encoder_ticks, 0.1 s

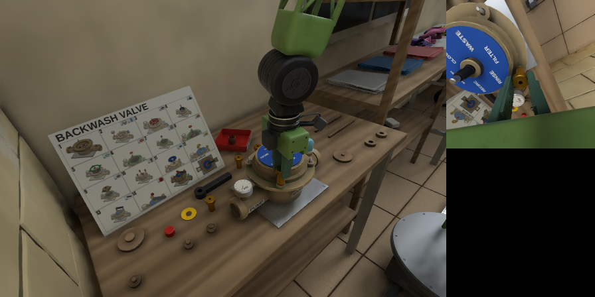R joints -10 54 109 -1 17 169, 814 131 136, 0 0 -100, -38 93 0, 26. Torso joints 861. Base. Camera 911 567 529, 7 -82 -57, -99 -1 -11
1935,2668,3285,2040,2241,3966,26,861,0,0,2048

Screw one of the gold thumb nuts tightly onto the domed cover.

1935,2667,3285,2040,2241,3968,18,861,0,0,2048
